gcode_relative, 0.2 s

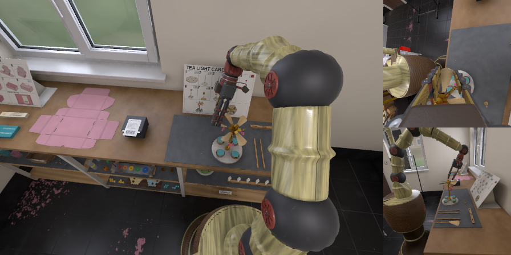R 525 93 247, -45 24 -86, 89 10 -44, 36. Base. Camera 50 194 865, 57 1 -82, 2 -100 0

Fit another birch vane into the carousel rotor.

G91 G1 X-2.6 Y-3.1 Z-0.6 A-0.6 B0.5 C0.0 S0.0
